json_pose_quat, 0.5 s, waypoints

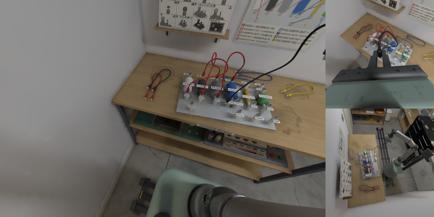R 406 -120 1268, 57 50 -65, 67 -74 1, 13. Base. Camera 2 173 1422, 56 19 -80, 32 -95 0
{"arm": {"position": [0.406, -0.120, 1.268], "rotation": [0.146, -0.848, -0.328, -0.391], "gripper": 0.013}, "base": [0.000, 0.000, 0.000]}

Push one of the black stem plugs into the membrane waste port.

{"arm": {"rotation": [0.146, -0.847, -0.328, -0.392], "gripper": 0.000}}
